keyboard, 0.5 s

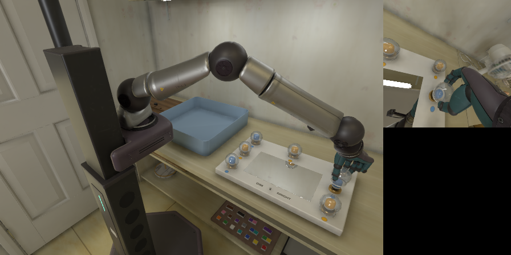R 474 497 516, 0 100 0, 89 0 46, 48, tips 15 14 124, 23 77 125, 6 77 125, -10 43 56, -22 41 51. Base. Camera 606, -3 49 87, 100 5 0

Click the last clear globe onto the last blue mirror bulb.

> f8 x15
